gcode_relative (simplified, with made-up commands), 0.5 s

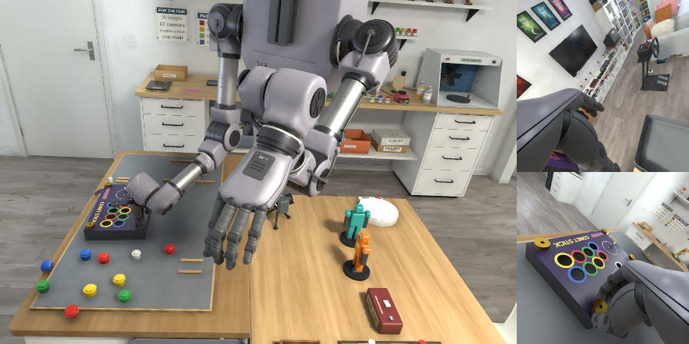R 341 -331 950, 1 1 -100, -56 -83 -1, 17, tips 15 31 124, 22 64 125, 5 61 124, -12 43 55, -28 40 51. L 590 256 1362, 0 0 -100, -100 0 0, 96, tips 15 12 123, 26 -105 124, 5 -106 125, -16 -106 122, -40 -102 103. Base. Camera 959 523 1723, -73 -48 -48, -58 81 7

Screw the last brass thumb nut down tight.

T1 G91 G1 X-0.2 Y0.2 Z0.3 A-0.1 B0.1 C-12.5 S2.2
T1 M100 (index) 0.0 -1.1 -0.4
